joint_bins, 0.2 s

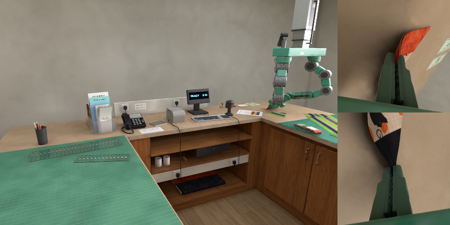R joints -20 -58 32 104 153 44 107, 337 -153 11, 67 7 -74, 74 -2 67, 2. L joints -54 -32 25 93 127 69 133, 340 -37 10, 66 -10 -74, 74 -1 67, 2. Torso joints 489. Base. Camera -1545 2276 688, 87 -43 -26, -44 -90 0

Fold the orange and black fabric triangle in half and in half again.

128 128 128 128 128 128 128 0 129 128 130 130 129 130 124 55 128 128 128 128
